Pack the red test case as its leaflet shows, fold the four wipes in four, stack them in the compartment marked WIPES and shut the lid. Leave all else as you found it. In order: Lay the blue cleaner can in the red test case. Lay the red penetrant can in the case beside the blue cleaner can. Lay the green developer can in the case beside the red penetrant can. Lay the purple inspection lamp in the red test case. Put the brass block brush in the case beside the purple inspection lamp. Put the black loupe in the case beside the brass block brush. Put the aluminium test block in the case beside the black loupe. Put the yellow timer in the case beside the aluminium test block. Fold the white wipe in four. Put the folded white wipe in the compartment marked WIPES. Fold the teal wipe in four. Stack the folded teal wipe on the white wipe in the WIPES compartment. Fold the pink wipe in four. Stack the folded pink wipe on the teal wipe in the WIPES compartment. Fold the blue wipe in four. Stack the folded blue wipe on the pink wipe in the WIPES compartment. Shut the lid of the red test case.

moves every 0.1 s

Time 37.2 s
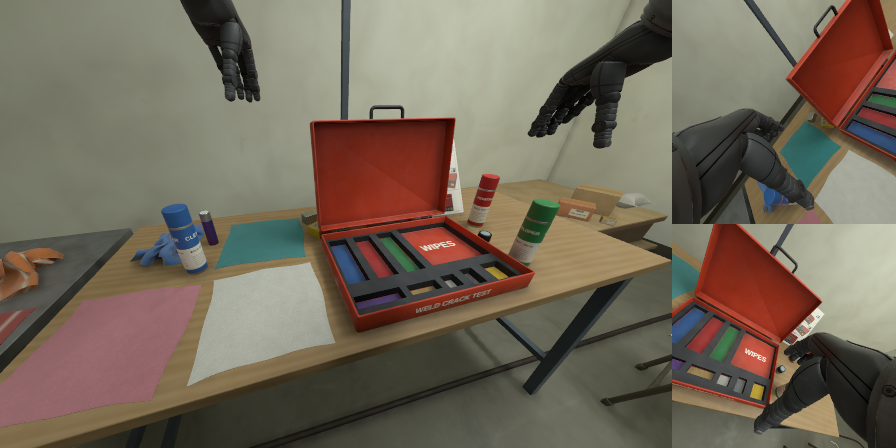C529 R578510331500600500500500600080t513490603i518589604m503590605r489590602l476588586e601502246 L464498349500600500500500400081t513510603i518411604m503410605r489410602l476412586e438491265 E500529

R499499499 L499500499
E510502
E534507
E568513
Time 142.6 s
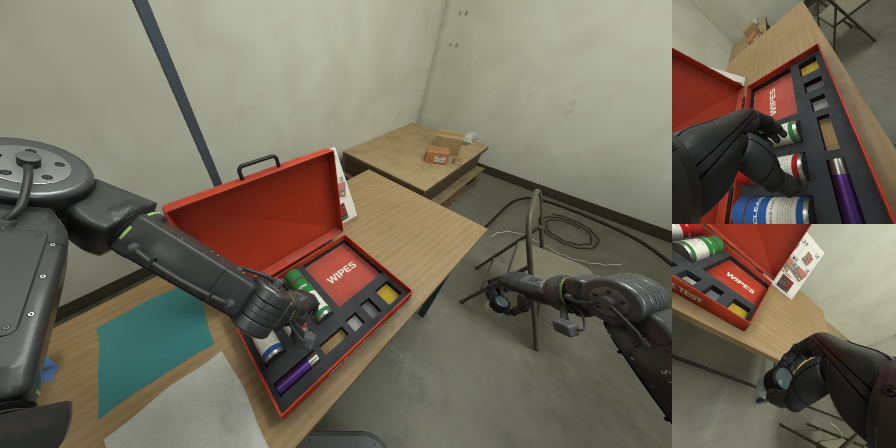C543 R594622312500600500458500591028t513518604i518559605m504560605r489553602l477555592e616596224 L482628302493598484458483411060t512497605i518425605m503424605r490424602l477422591e413537298 E500543

B496522439
B496520446
B497516454
B497513464
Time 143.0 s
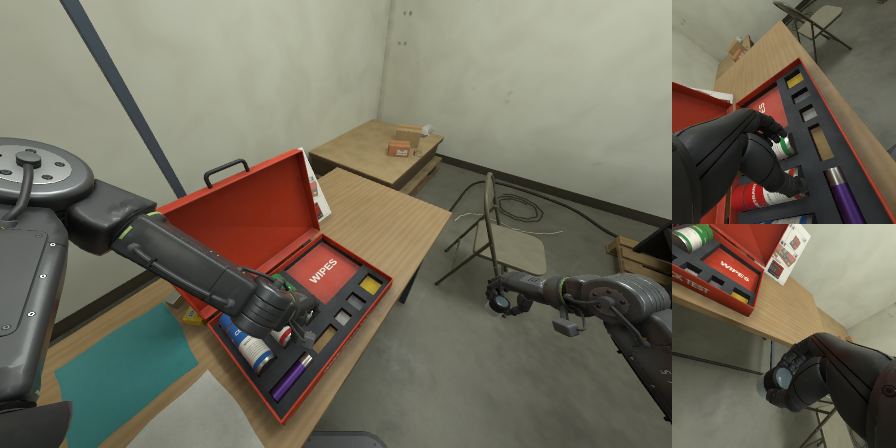C543 R594622312500600500458500591028t513518604i518559605m504560605r489553602l477555592e616596223 L482628302493598484458483411060t512497605i518425605m503424605r490424602l477422591e413537299 E500543

B498510474
B499506483
hold
hold
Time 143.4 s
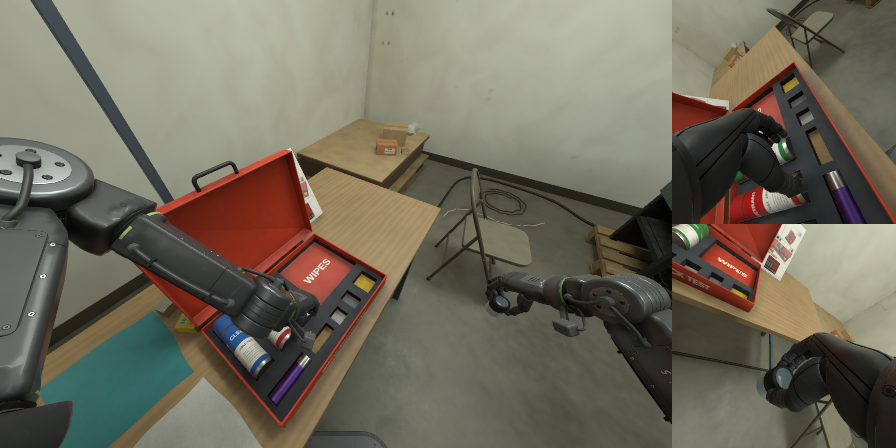C543 R594622312500600500458500591028t513518604i518559605m504560605r489553602l477555592e615596221 L482628302493598484458483411060t512497605i518425605m503424605r490424602l477422591e414537300 E500543

hold
hold
hold
hold
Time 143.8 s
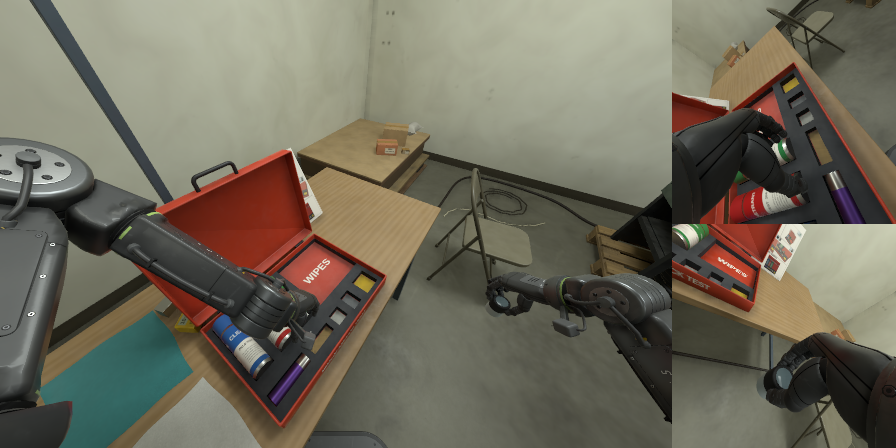C543 R594622312500600500458500591028t513518604i518559605m504560605r489553602l477555592e615596221 L482628302493598484458483411060t512497605i518425605m503424605r490424602l477422591e413537300 E500543

hold
hold
E509501
E533502
E566505
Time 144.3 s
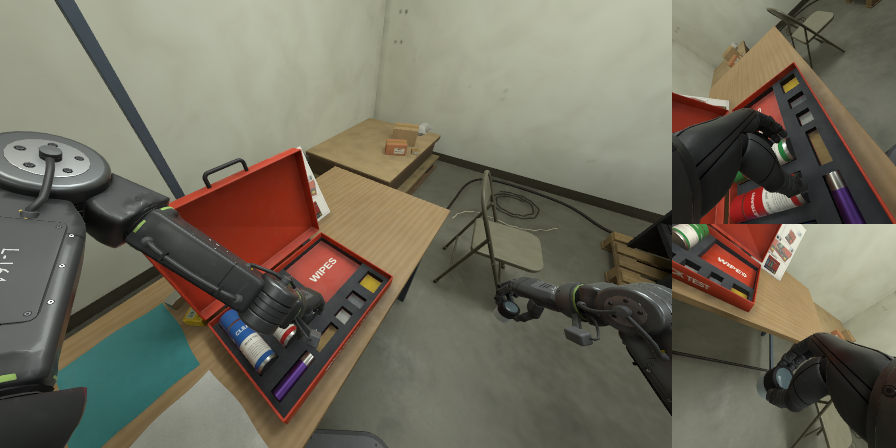C544 R600622305500600500464500593028t513518604i518559605m504560605r489553602l477555592e614596213 L487627303492598485452483414060t512497605i518425605m503424605r490424602l477422591e418537306 E504543

E595507
E610509
E605508
E579506
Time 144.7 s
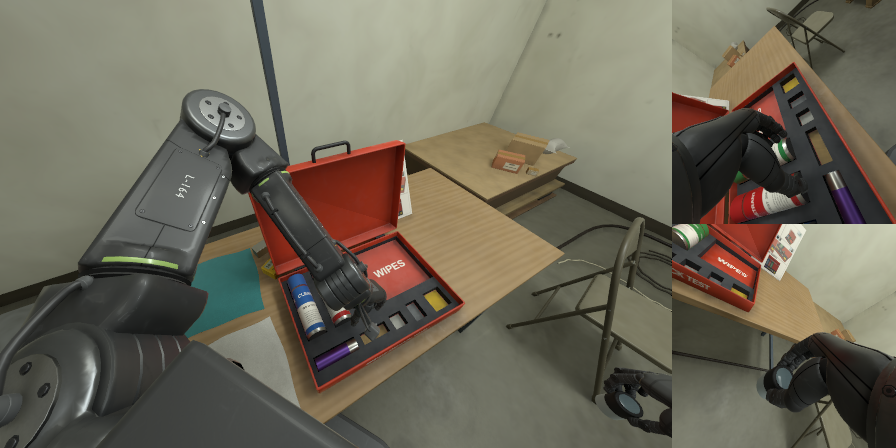C545 R622621262500600500502500600028t513518604i518559605m504560605r489553602l477555592e600596170 L516627303487598489423483439060t512497605i518425605m503424605r490424602l477422591e454536331 E526545

hold
hold
hold
hold
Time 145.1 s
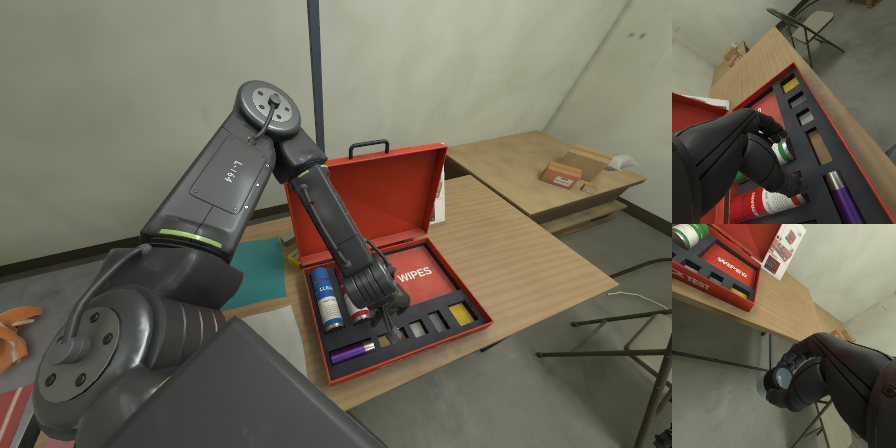C546 R625621242500600500518500598028t513518604i518559605m504560605r489553602l477555592e589595156 L528627299485598491414483452060t512497605i518425605m503424605r490424602l477422591e470536337 E535546

hold
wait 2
L490502505501500499500e484509504
L481505511501500497500e465519507
L468508519502500496500e438532508
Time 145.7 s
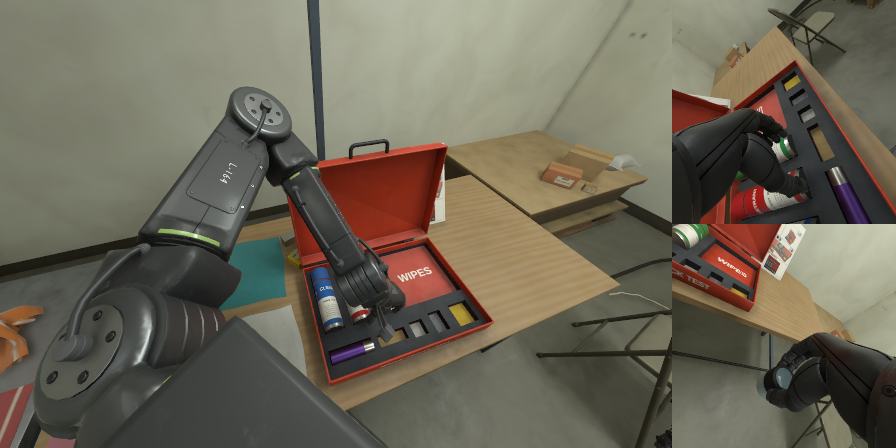C546 R625621242500600500518500598028t513518604i518559605m504560605r489553602l477555592e589595156 L524627301487599492414484452060t512497605i518425605m503424605r490424602l477422591e466538338 E535546

L459511525503500494500e417542502
L451513530504500493500e402545490
Re501500501 L448514532505500493500e394543476
L446514531505500494500e398537462
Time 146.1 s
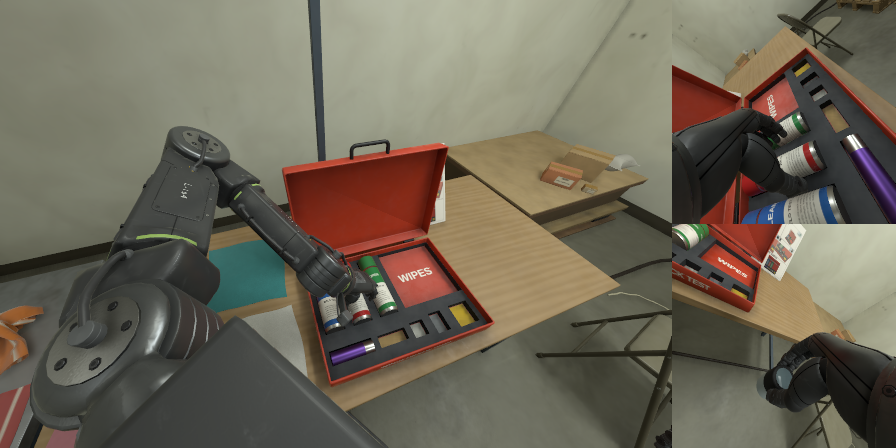C546 R625621242500600500518500598028t513518604i518559605m504560605r489553602l477555592e589595155 L513631310494600495413492452060t512497605i518425605m503424605r490424602l477422591e437552336 E535546

L446513530505500494500e403527451
L444511526504501495500e414516443
L441509523503503497500
L438507518502504498500
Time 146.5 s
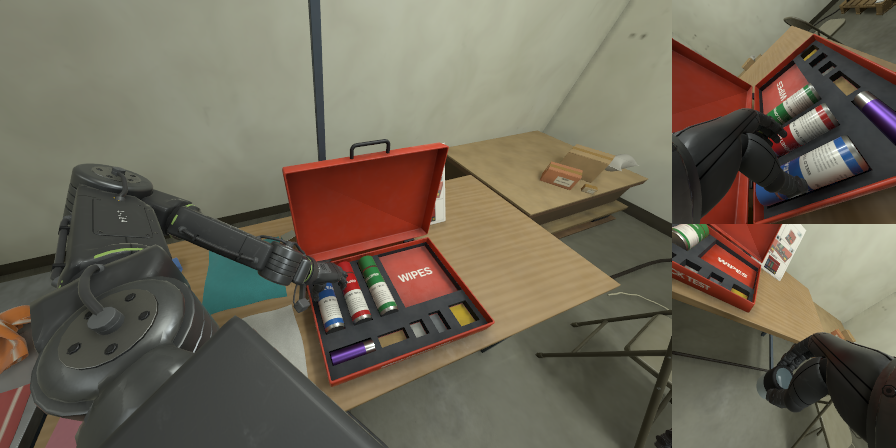C546 R626621242500600500518500598028t513518604i518559605m504560605r489553602l477555592e590595156 L493635320500600499411499453060t512497605i518425605m503424605r490424602l477422591e407559319 E535546

L437505515501505499500e446491436
L436504512500506500500e456485439
Re500498500 L436503511500506500500e468477447
L436503511500506500500e479469458
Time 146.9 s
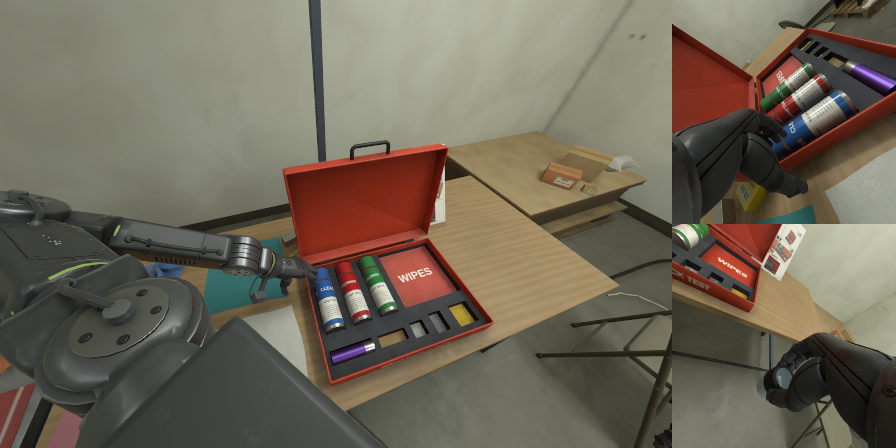C546 R626622243500600500518500598028t513518604i518559605m504560605r489553602l477555592e590595156 L472638324500600499409500459060t512497605i518425605m503424605r490424602l477422591e391555299 E535546

L438502512501506500500e489464472
L443501515502506501500e496464484
L449501519502506501500
L456501525503507501500
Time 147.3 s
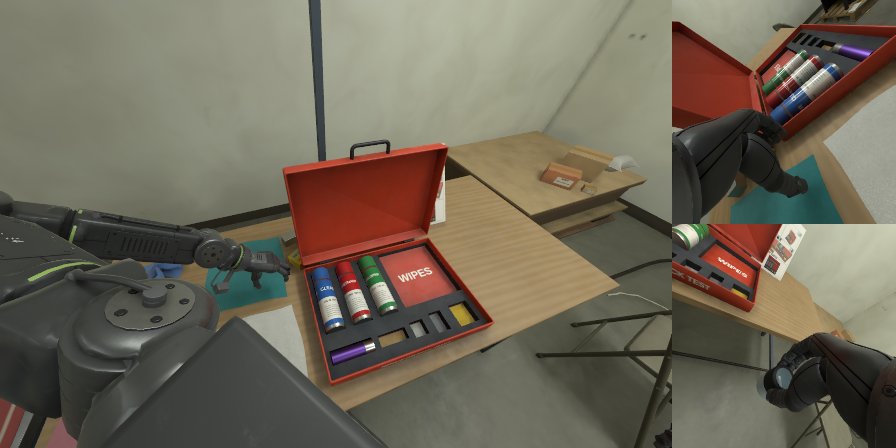C546 R626621243500600500518500598028t513518604i518559605m504560605r489553602l477555592e590595156 L454638329499600500406499466060t512497605i518425605m503424605r490424602l477422591e388544291 E535546

L463500534504508500500
L470499543505509500500
L475499549505510501500
L481500553505511501500
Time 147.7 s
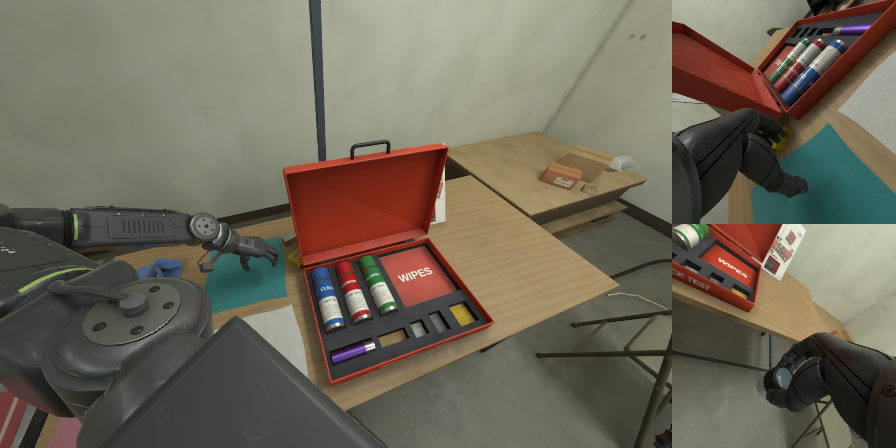C546 R626621243500600500518500598028t513518604i518559605m504560605r489553602l477555592e590595156 L444638343499600505403500475060t512497605i518425605m503424605r490424602l477422591e387549289 E535546

L487500555506512502500
L497499555507512502500
L507499553508513503500
L515499547507512503500
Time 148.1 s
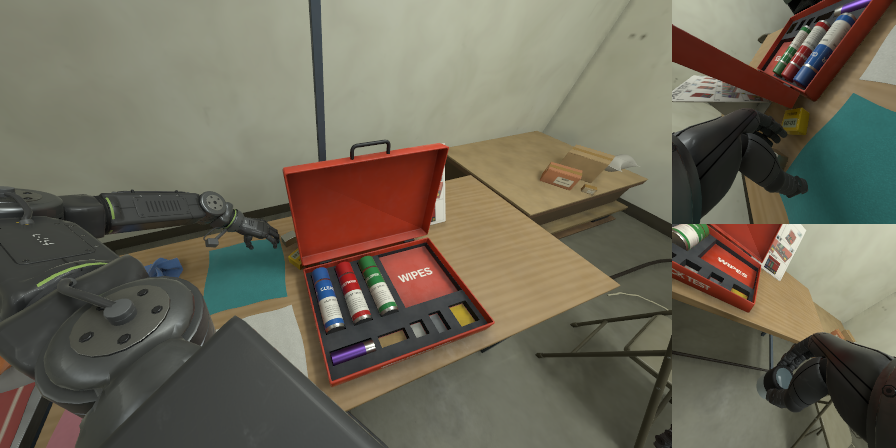C546 R626621242500600500518500598028t513518604i518559605m504560605r489553602l477555592e590595156 L442638359499599511401500487060t512497605i518425605m503424605r490424602l477422591e391554299 E535546

L518500538506511502500
L515499526505508502500
L509499514
hold
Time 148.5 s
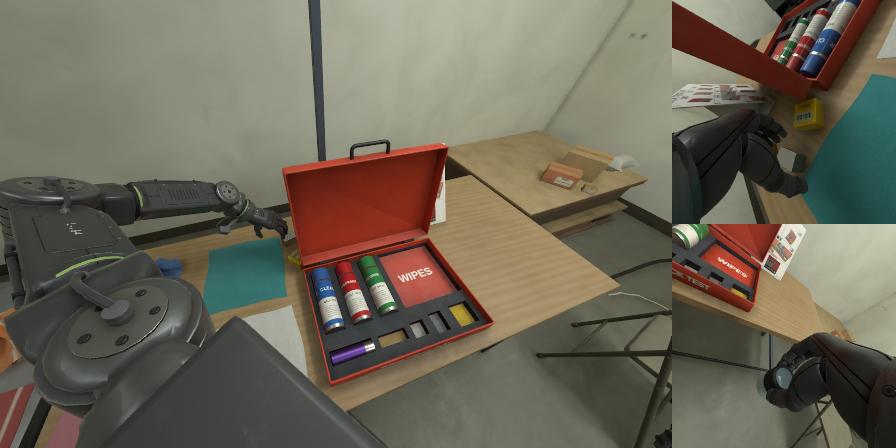C546 R626621242500600500518500598028t513518604i518559605m504560605r489553602l477555592e590595155 L447638370498599517400498498060t512497605i518425605m503424605r490424602l477422591e397556308 E535546

hold
hold
hold
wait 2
L500499498
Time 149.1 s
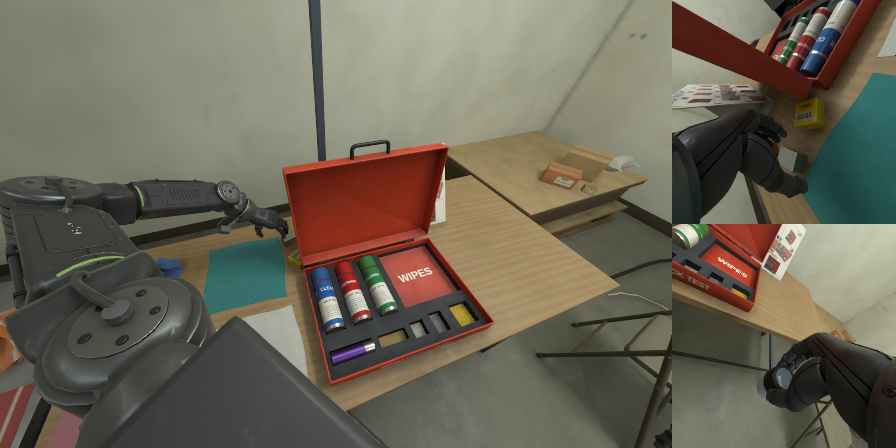C546 R626621242500600500518500598028t513518604i518559605m504560605r489553602l477555592e590595156 L447638370497598517400498498060t512497605i518425605m503424605r490424602l477422591e397556308 E535546

L501499498
hold
hold
hold
L504500504501501500500t500498500i500502500m500502500r500502500l500502501
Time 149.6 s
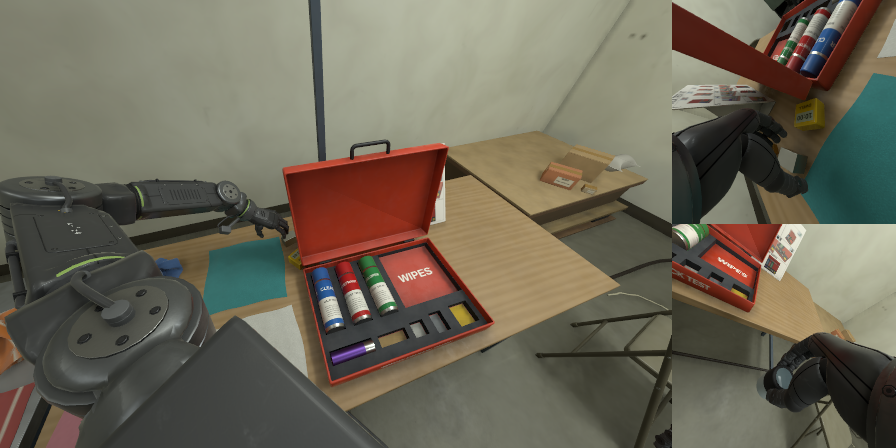C546 R626621242500600500518500598028t513518604i518559605m504560605r489553602l477555592e590595156 L448638370497598517400498498060t512497605i518425605m503424605r490424602l477422591e397556308 E535546

L509500510501503500500t500495500i500503500m500501500
L515501519502505500500t500499500i500502500m500502500l500501500
L520501525503507501500t500494500i500503500m500502500
L524502530504507501500t500501500i500499500m500501500
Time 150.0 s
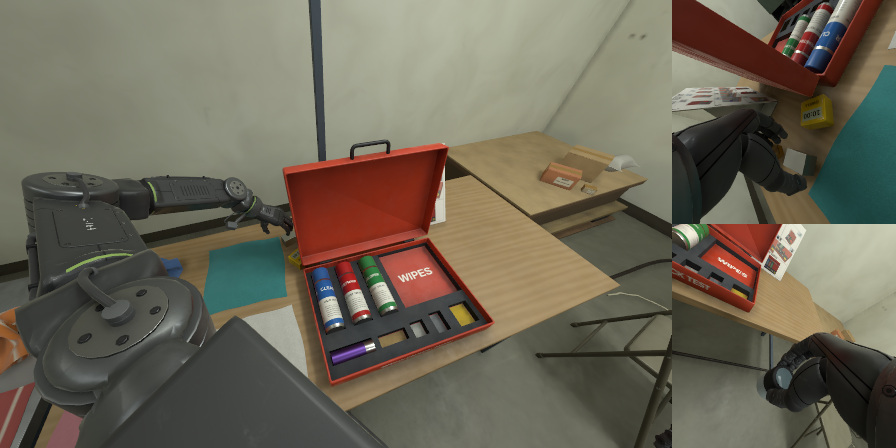C546 R626621242500600500518500598028t513518604i518559605m504560605r489553602l477555592e590595156 L452639375498598519400498503054t513494605i518427605m503426606r490426602l478426592e401557313 E535546

L527503532505508502500i500499500
L529505533504507501500
L531506532504505501500
L531508530502503501500
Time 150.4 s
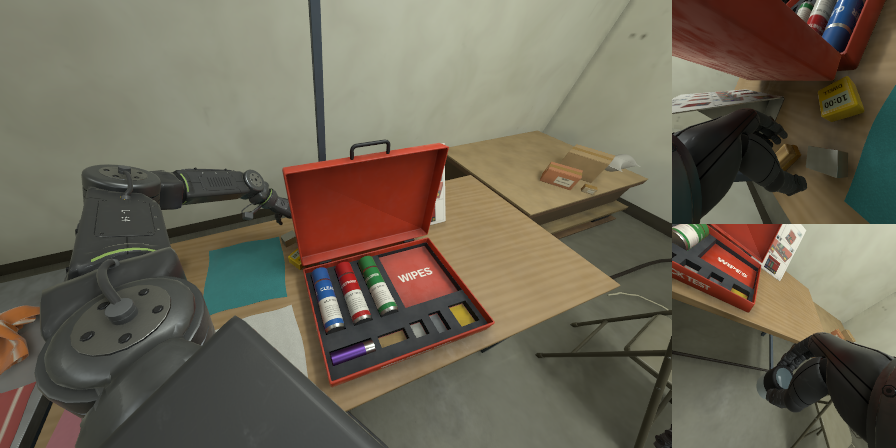C546 R626621242500600500518500598028t513518604i518559605m504560605r489553602l477555592e590595155 L461640386498597523401496511056t512495605i518427605m503427606r490426602l478427592e412560323 E535546

L530509527
L526508522501501500500e533508518
L520507516
L512503509
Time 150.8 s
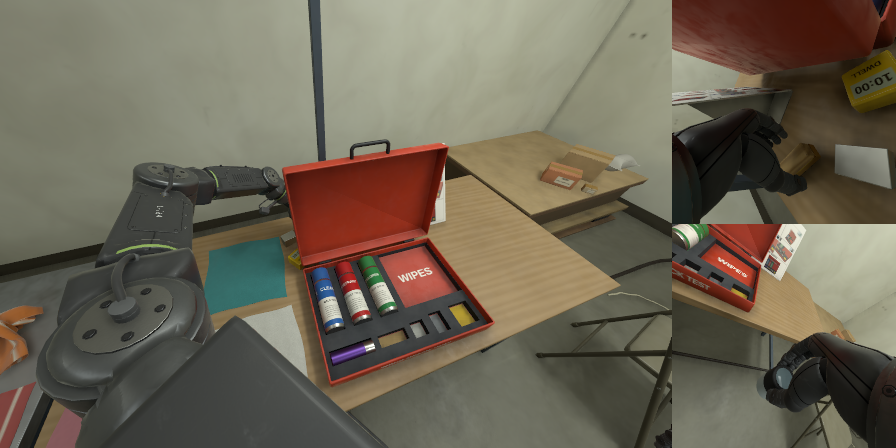C546 R625621242500600500518500598028t513518604i518559605m504560605r489553602l477555592e590595155 L470643394498597524401495512056t512495605i518427605m503427606r490426602l478427592e423564330 E535546

L506501504
hold
hold
hold
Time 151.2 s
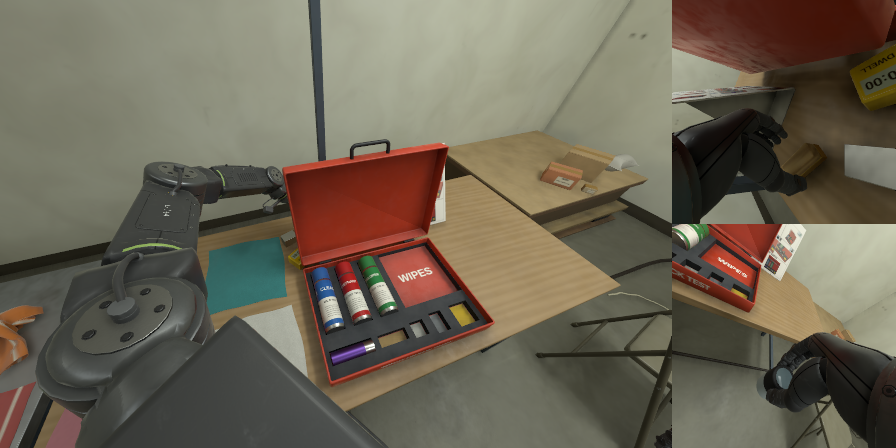C546 R625621242500600500518500598028t513518604i518559605m504560605r489553602l477555592e590595155 L471644396499597524401495512056t512495605i518427605m503427606r490426602l478427592e425564331 E535546

L500502501t500498500i500503500m500503500r500503500l499500500
L501505502499500500500i500501500m500501500r500504500l499502500
L502508504498500500500t501490500i500505500m500503500l499501499
L503511505t500497500i500502500l499499499
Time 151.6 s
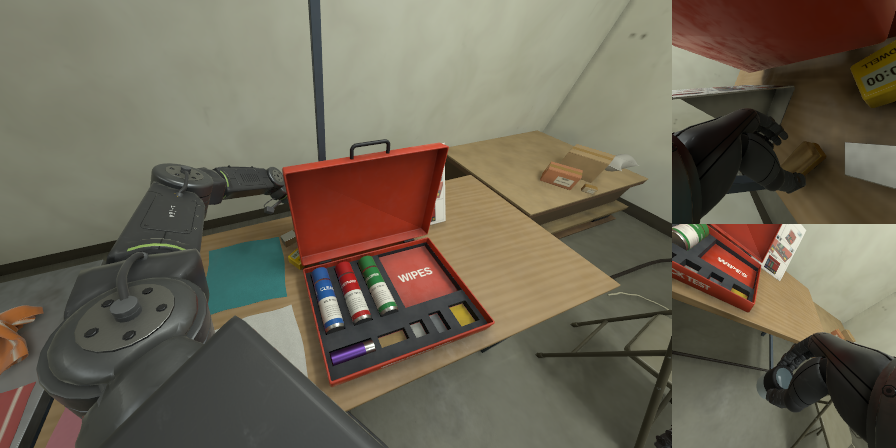C546 R625621242500600500518500598028t513518604i518559605m504560605r489553602l477555592e590595155 L472645397499597523401496512047t513489605i518430605m503429606r490430602l478431593e427566331 E535546

L504513506498500500500t500493500i500505500m500504500l499498499e519520505
L504516507497500500500t499500500i500502500m500502500r500502500l499496498e522524502
L503517506t500496500i500502500l499499498
L502517504t500502500m500501500
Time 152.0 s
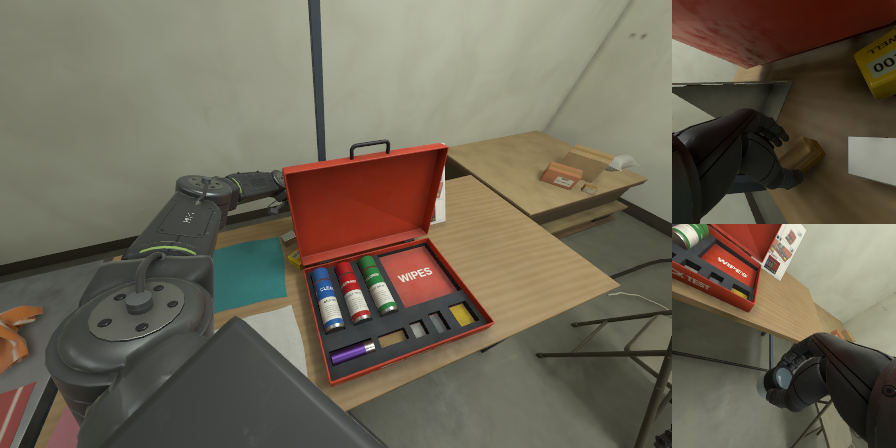C546 R625621242500600500518500598028t513518604i518559605m504560605r489553602l477555592e590595155 L473651399499598520401496512042t513487605i518433605m504431606r490431602l477430593e433572333 E535546

L501514503499500500500l500501499
L501510501
L500506500
Li500499500
